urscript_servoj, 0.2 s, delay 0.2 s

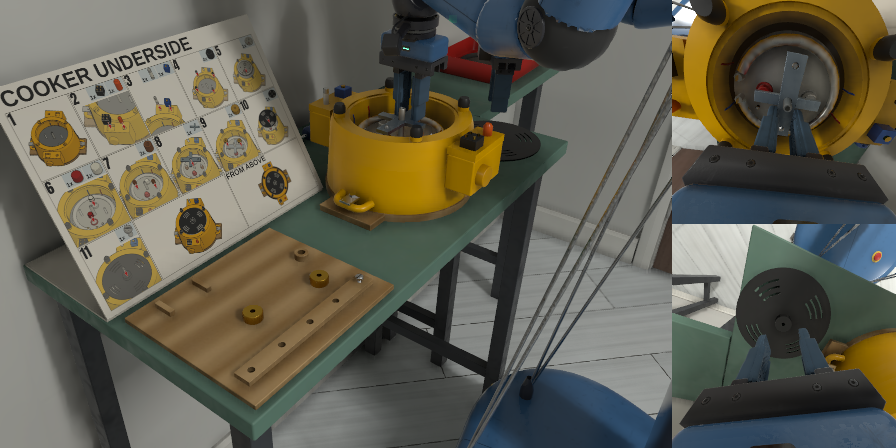R joints 18 -17 109 0 -92 -37, 320 -292 75, 0 0 -100, -34 94 0, 42. L joints -41 14 83 0 -97 -61, 415 -79 117, 0 -1 -100, 98 -21 0, 21. Torso joints 785. Base. Camera 88 840 520, 38 -75 -54, -89 -45 0
servoj([0.3066, -0.2888, 1.8983, -0.0011, -1.6055, -0.6520]) # right
rq_move(142) # right
servoj([-0.7185, 0.2456, 1.4497, 0.0058, -1.6866, -1.0613]) # left
rq_move(199) # left
set_torso([0.785])
set_base([0.000, 0.000, 0.0000])

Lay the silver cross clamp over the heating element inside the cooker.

servoj([-0.7184, 0.2455, 1.4247, 0.0054, -1.6609, -1.0617]) # left
rq_move(255) # left
set_base([0.000, 0.000, -0.0002])
